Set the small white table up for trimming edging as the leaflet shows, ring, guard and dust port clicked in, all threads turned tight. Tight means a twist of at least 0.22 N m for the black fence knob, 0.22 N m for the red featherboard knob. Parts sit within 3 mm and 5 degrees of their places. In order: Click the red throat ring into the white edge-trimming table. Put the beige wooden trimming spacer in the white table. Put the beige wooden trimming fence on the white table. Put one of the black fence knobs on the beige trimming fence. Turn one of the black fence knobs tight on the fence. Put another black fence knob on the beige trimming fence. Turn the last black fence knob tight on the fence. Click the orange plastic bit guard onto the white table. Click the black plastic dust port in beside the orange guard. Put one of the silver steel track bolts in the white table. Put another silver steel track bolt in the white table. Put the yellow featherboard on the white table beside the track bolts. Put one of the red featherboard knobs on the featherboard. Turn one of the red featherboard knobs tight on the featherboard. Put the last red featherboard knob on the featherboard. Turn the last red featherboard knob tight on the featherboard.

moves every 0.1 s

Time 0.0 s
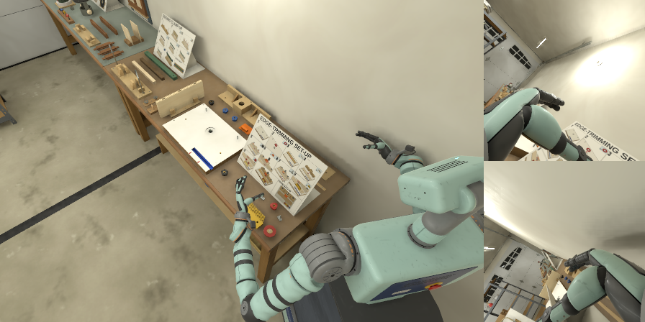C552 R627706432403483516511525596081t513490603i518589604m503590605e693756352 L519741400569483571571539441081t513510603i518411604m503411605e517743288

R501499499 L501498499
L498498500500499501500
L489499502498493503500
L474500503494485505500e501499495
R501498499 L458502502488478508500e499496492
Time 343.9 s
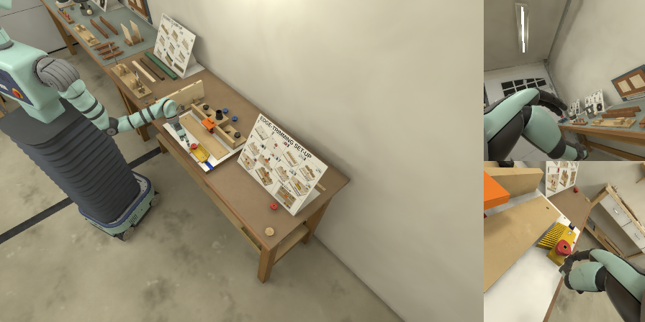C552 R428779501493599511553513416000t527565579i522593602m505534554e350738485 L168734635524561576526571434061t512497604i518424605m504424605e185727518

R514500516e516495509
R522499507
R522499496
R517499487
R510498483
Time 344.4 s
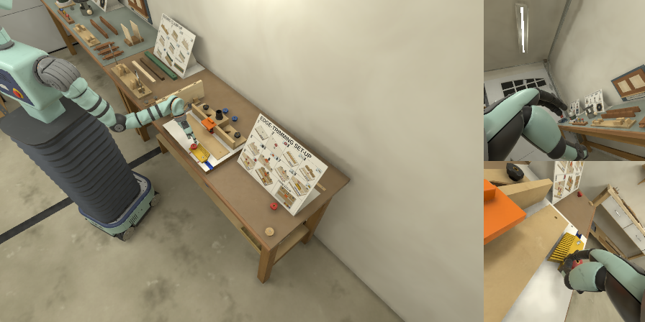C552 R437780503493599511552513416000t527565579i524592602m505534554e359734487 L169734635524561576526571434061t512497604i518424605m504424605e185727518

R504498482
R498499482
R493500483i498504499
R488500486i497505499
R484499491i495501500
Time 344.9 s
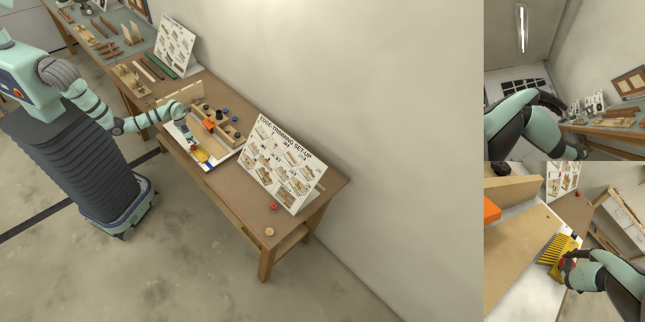C552 R436780496493599511554513417000t527565579i531596600m505534554e357736482 L169734635524561576526571434061t512497604i518424605m504424605e185727518

R481498498i492499501
R480498505i491495503e486504500
R482497512i493493504
R486498517i495491504
R495500522i499494502
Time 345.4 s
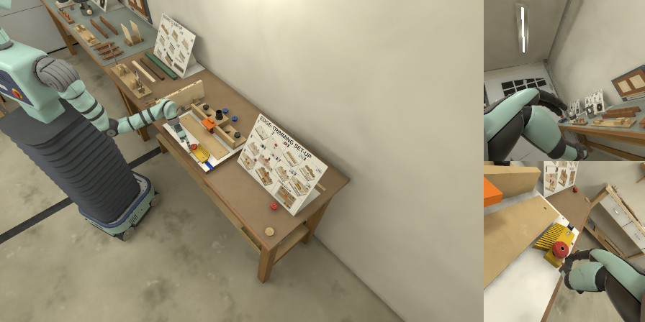C552 R428779499493599511553513416000t527565579i522594601m505534554e350737483 L168734635524561576526571435061t512497604i518424605m504424605e185727518

R502500523i502498501
R503500514i503500500
hold
Ri501500500
R500498500
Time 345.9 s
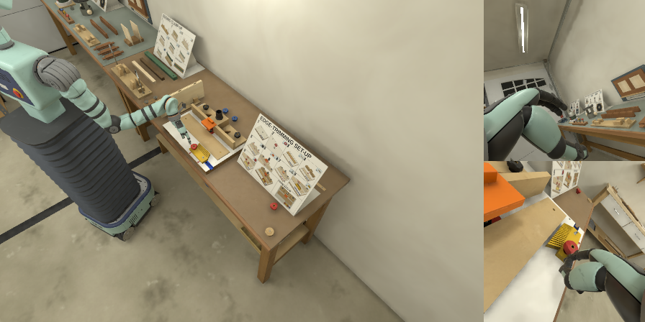C552 R428780505493599511552513416000t527565579i524592602m505534554e352737487 L169734635524561576526571434061t512497604i518424605m504424605e185727518

R502498501
R512499502
R521500502
R521499495
R517499487
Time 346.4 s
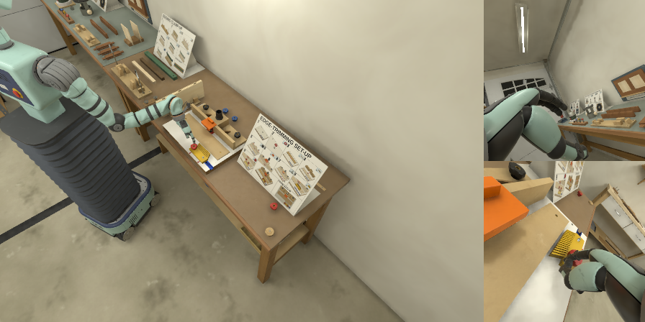C552 R434780505493599511552513416000t527565579i524592602m505534554e358735488 L168734635524561576526571434061t512497604i518424605m504424605e185727518

R511499483
R504499483e502500485
R498499483
R493499483i498504499
R488499485
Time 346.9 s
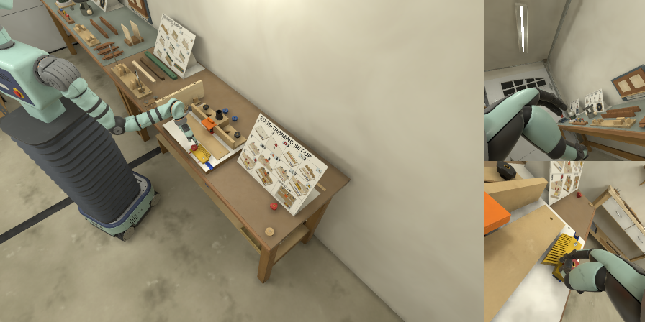C552 R437779498493599512554514417000t527565579i532587603m505534554e359735482 L169734635524561575526571434061t512497604i518424605m504424605e185727518

R483500487i492506499
R480499491i488506499
R479498497i483504500
R479498502i478503502
R479497508i473498504
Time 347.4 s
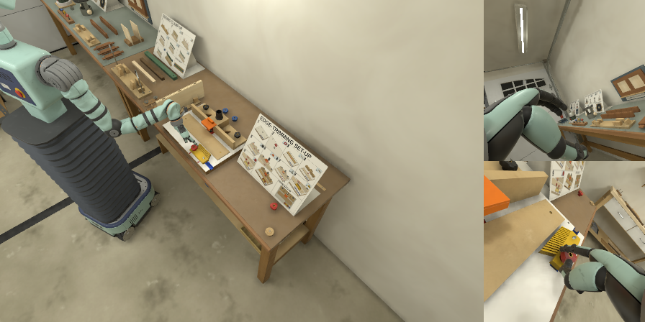C552 R432780498492599512556514419000t527565579i546600594m505534554e352737481 L170733635523561576526571434061t512497604i518424605m504424605e185727518

R484496515i470498505
R492496519i468492507
R509498515i486494502
R522500508i503496502e523492507
R525501496i507499501
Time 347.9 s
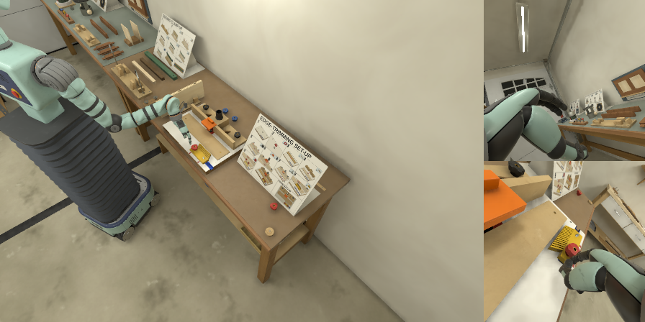C552 R431779505493599511553513416000t527565579i516592601m505534554e356736488 L167734635524561576526571434061t512497604i518424605m504424605e185727518

R520501488i507501501
R511499483i504500500
R503497482
R496497483
R492498484
